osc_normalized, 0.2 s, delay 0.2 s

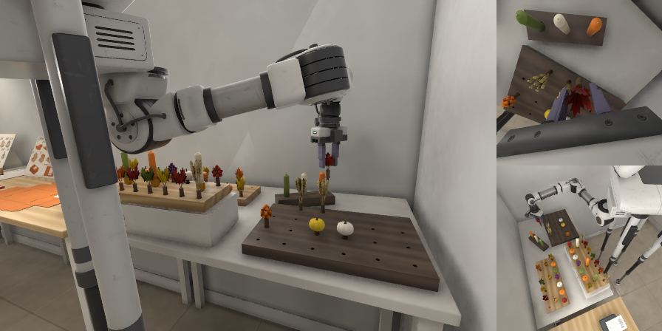R 788 -114 186, 0 0 -100, 93 -36 0, 39. Base. Camera 49 -531 382, 65 72 -23, 73 -68 -5

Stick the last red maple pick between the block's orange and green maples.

[-0.039, 0.322, 0.055, 0.000, 0.000, 0.000, 0.41, 0.000, 0.000, 0.000]
